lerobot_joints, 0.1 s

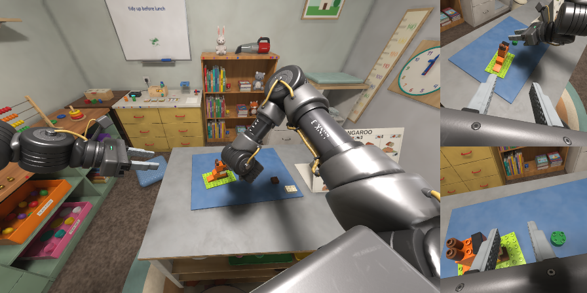R joints 107 18 -143 127 -78 -60 45, 561 -298 915, 79 -21 -58, -26 -96 0, 41. L joints 81 36 -59 116 -61 6 -88, 502 35 1095, 12 -81 -57, -99 -16 1, 50. Torso joints 700. Base. Camera 129 -33 1412, 71 -30 -64, -39 -92 0
{"right_j1.pos": 106.7, "right_j2.pos": 18.4, "right_j3.pos": -142.5, "right_j4.pos": 127.2, "right_j5.pos": -77.9, "right_j6.pos": -60.2, "right_j7.pos": 44.7, "right_grip.pos": 38, "left_j1.pos": 80.6, "left_j2.pos": 36.2, "left_j3.pos": -59.0, "left_j4.pos": 116.3, "left_j5.pos": -61.0, "left_j6.pos": 5.8, "left_j7.pos": -88.5, "left_grip.pos": 45, "t1.pos": 700.3, "forward.pos": 0.0, "left.pos": 0.0, "turn_left.pos": 0.0}

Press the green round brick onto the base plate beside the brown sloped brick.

{"right_j1.pos": 101.1, "right_j2.pos": 21.1, "right_j3.pos": -145.8, "right_j4.pos": 122.3, "right_j5.pos": -77.4, "right_j6.pos": -62.9, "right_j7.pos": 47.3, "right_grip.pos": 38, "left_j1.pos": 80.7, "left_j2.pos": 36.2, "left_j3.pos": -59.0, "left_j4.pos": 116.3, "left_j5.pos": -61.0, "left_j6.pos": 5.8, "left_j7.pos": -88.5, "left_grip.pos": 45, "t1.pos": 700.6, "forward.pos": -0.1, "left.pos": 0.0, "turn_left.pos": 0.0}
